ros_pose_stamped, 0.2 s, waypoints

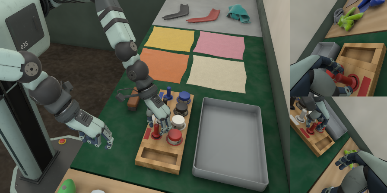R 464 -246 140, -1 0 -100, 100 4 -1, 55, tips 12 5 104, 20 73 105, 5 74 105, -8 34 55. L 599 -84 62, -1 -5 -100, -91 41 -1, 34, tips 13 -16 105, 20 -63 105, 5 -62 105, -8 -34 55. Base. Camera 717 -619 681, -21 72 -66, 96 28 -1
right_pose: {position: {x: 0.4638, y: -0.2459, z: 0.1399}, orientation: {x: -0.695, y: -0.719, z: 0.003, w: 0.002}}
right_gripper: {position: 0.0553}
right_thumb: {thumb_x: 0.0125, thumb_y: 0.0055, thumb_z: 0.1044}
right_index: {index_x: 0.0198, index_y: 0.0733, index_z: 0.1054}
right_middle: {middle_x: 0.0049, middle_y: 0.0736, middle_z: 0.1048}
right_ring: {ring_x: -0.0084, ring_y: 0.0337, ring_z: 0.0552}
left_pose: {position: {x: 0.5992, y: -0.0843, z: 0.0622}, orientation: {x: 0.542, y: -0.840, z: 0.019, w: 0.016}}
left_gripper: {position: 0.0335}
left_thumb: {thumb_x: 0.0127, thumb_y: -0.0163, thumb_z: 0.1046}
left_index: {index_x: 0.0199, index_y: -0.0628, index_z: 0.1052}
left_middle: {middle_x: 0.0049, middle_y: -0.0620, middle_z: 0.1050}
left_ring: {ring_x: -0.0082, ring_y: -0.0339, ring_z: 0.0554}
base: {forward: 0.0000, left: 0.0000, turn_left: 0.000}

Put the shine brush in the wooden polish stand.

right_pose: {position: {x: 0.4640, y: -0.2454, z: 0.1398}, orientation: {x: -0.695, y: -0.719, z: 0.003, w: 0.002}}
right_gripper: {position: 0.0557}
right_thumb: {thumb_x: 0.0126, thumb_y: 0.0052, thumb_z: 0.1044}
right_index: {index_x: 0.0198, index_y: 0.0735, index_z: 0.1054}
right_middle: {middle_x: 0.0049, middle_y: 0.0737, middle_z: 0.1048}
right_ring: {ring_x: -0.0084, ring_y: 0.0338, ring_z: 0.0546}
left_pose: {position: {x: 0.5992, y: -0.0843, z: 0.0922}, orientation: {x: 0.542, y: -0.840, z: 0.019, w: 0.016}}
left_gripper: {position: 0.0336}
left_thumb: {thumb_x: 0.0120, thumb_y: -0.0157, thumb_z: 0.1046}
left_index: {index_x: 0.0199, index_y: -0.0620, index_z: 0.1050}
left_middle: {middle_x: 0.0048, middle_y: -0.0621, middle_z: 0.1050}
left_ring: {ring_x: -0.0082, ring_y: -0.0339, ring_z: 0.0556}
base: {forward: 0.0004, left: 0.0002, turn_left: 0.000}
